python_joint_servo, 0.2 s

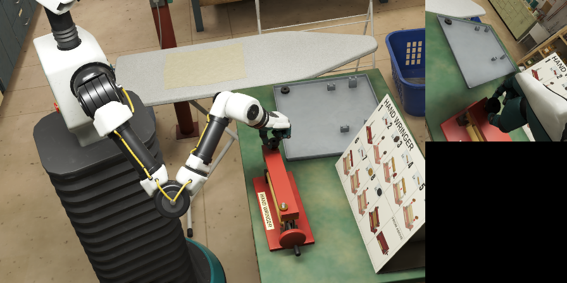R joints 10 37 126 40 -91 11, 443 -311 181, 0 0 -100, 98 22 0, 15, tips 11 27 124, 18 68 125, 6 45 74, -10 41 66, -21 40 60. Torso joints 445. Base. Camera -82 -1406 1291, 22 71 -66, 90 -40 -14
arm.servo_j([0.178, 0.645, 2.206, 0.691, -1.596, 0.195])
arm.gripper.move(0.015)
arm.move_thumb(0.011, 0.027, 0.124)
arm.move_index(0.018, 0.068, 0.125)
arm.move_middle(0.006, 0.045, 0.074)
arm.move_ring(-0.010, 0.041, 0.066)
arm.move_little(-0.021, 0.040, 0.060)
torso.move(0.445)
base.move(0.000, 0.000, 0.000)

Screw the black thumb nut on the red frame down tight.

arm.servo_j([0.179, 0.643, 2.207, 0.689, -1.601, 0.195])
arm.gripper.move(0.000)
arm.move_thumb(0.018, 0.031, 0.123)
arm.move_index(0.015, 0.065, 0.124)
arm.move_little(-0.021, 0.040, 0.059)
